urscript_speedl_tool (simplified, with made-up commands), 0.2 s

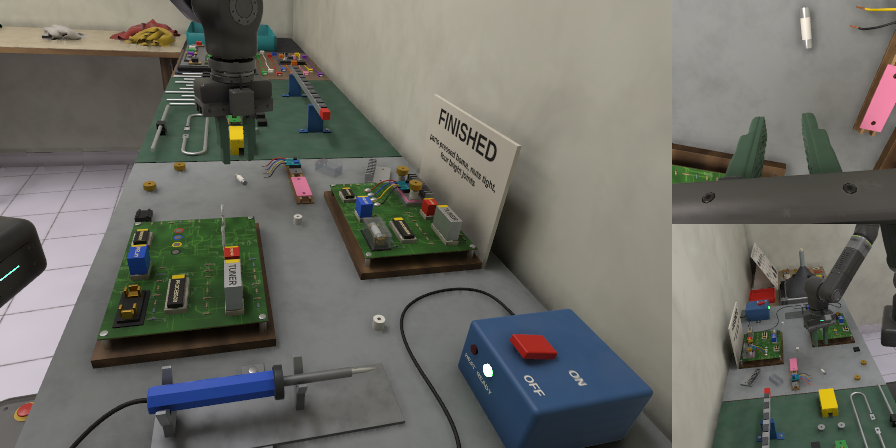R -147 274 674, 0 100 -1, 86 0 51, 30. Base. Camera 361, 3 51 86, 100 -7 0

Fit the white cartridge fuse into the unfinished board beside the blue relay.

speedl(in_tool([0.220, 0.086, 0.040, 0.00, 0.01, -0.23]), a=5)
rq_move(186)
set_base([0.000, 0.000, 0.00])
